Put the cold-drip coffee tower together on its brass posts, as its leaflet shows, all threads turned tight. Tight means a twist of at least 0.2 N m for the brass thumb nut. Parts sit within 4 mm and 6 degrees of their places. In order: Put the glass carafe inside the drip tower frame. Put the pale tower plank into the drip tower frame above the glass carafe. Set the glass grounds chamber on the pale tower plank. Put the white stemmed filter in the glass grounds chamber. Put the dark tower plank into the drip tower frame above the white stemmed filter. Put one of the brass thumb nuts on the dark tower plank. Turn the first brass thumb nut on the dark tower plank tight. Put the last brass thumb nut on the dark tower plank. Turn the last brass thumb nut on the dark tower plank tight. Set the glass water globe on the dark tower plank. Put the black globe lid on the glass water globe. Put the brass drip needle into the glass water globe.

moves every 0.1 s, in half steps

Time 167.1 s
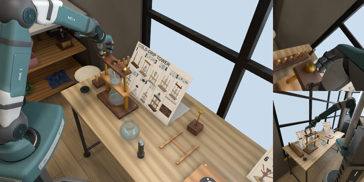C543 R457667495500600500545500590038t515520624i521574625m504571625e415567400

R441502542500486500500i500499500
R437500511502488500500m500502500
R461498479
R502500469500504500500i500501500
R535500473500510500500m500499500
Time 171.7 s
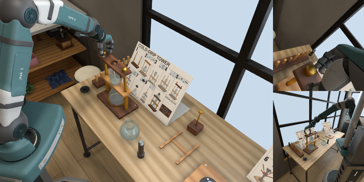C543 R456667498500600500543500590037t515520624i520572625m504572625e415568402

R443498511500488500500i501502500
R467498488
R505500476500504500500i500501500
R532500477500508500500
R544500473500510500500
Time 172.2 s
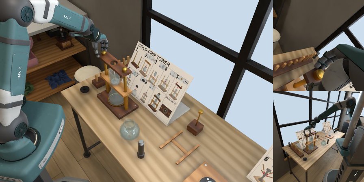C543 R451667497500600500541500591041t515520624i521574625m505577626e413567401

R544500467500510500500
R532500487m499498499
R515500522i500494500
R480500541500494500500
R446502535500488500500i500499500m500501500
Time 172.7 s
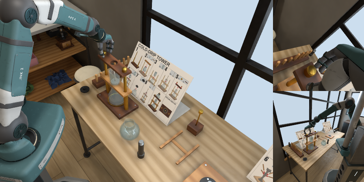C543 R456667498500600500543500590038t515520624i521573625m504573625e415568402

R445500511500488500500
R469498488i500501500
R505500476500502500500
R532500477500508500500
R544500473500510500500m500497500
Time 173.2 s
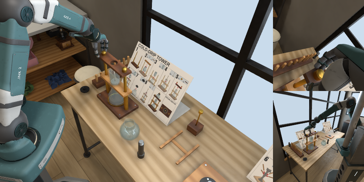C543 R451667497500600500540500591041t515520624i521574625m504578626e413567401

R545500469500512500500m500495499
R532500487m500498500
R515500522500500500500i499494499
R480500541500492500500
R446502537498488500500i500499500
